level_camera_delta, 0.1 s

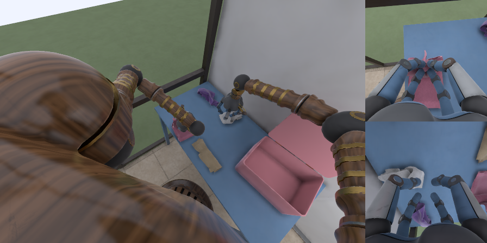R 309 755 532, 0 100 0, -93 0 38, 44, tips 0 -32 179, 32 0 179, 0 31 179, -32 0 178. L -15 793 512, -32 69 65, 42 -52 75, 16, tips 0 18 179, 16 0 179, 0 -18 178, -15 1 178. Base. Head 35 58. Camera 1684, 0 85 53, 100 0 0

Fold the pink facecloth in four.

R500500500500500500501t500500500i500500500m500500500r500500500 L506509487506500504485t500492496i488500494m501511495r510499495 B500500500 E499500
